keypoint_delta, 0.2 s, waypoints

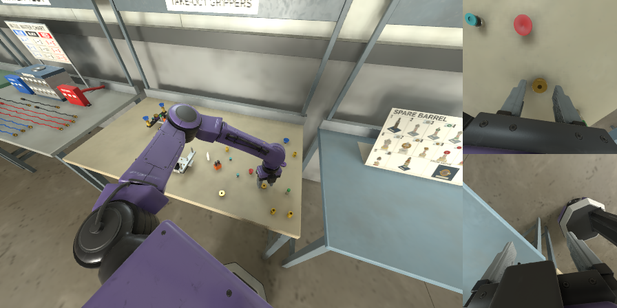R 525 449 -72, 0 100 0, -75 0 -66, 94. L 158 636 378, 0 100 0, 98 0 20, 48. Base. Head 34 48. Camera 670, 0 75 66, 100 0 0

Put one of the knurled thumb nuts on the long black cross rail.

R500500500 L500516501500499499500500499 B500500500
